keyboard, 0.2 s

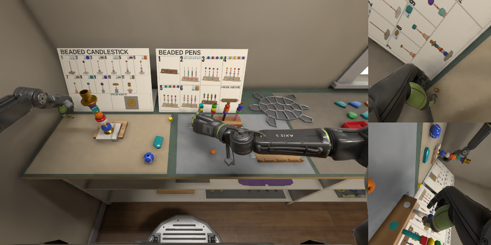R 71 477 416, 1 42 91, -100 0 1, 12, tips 15 28 125, 15 65 126, 6 43 74, -10 41 66, -22 40 59. L -560 530 501, -23 97 1, 0 1 -100, 13, tips 15 -27 124, 15 -66 125, 6 -44 75, -10 -40 66, -21 -39 59. Base. Head 0 50. Camera 567, 0 77 64, 100 0 0

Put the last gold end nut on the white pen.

R> x1 L> f5 w1
